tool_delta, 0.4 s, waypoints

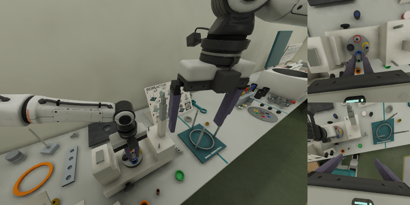R 118 213 200, 0 100 0, 99 0 16, 128. L -93 469 242, -1 100 0, 86 1 51, 24. Base. Head -9 35. Camera 1373, 0 58 82, 100 0 0

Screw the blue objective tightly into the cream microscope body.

L500500509499499500494 B500500500
